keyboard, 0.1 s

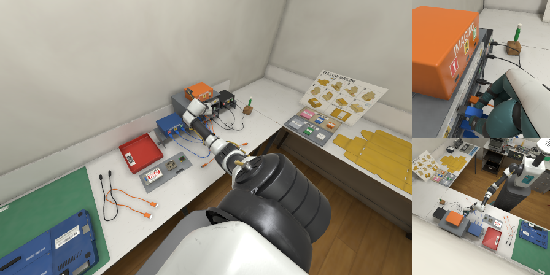R -35 565 727, -33 83 45, 81 0 59, 3, tips 17 33 124, 17 58 126, 7 45 62, -10 44 55, -22 42 51. Base. Head -50 48. Camera 748, 0 75 67, 100 0 0

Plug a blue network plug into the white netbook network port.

> w2 x3
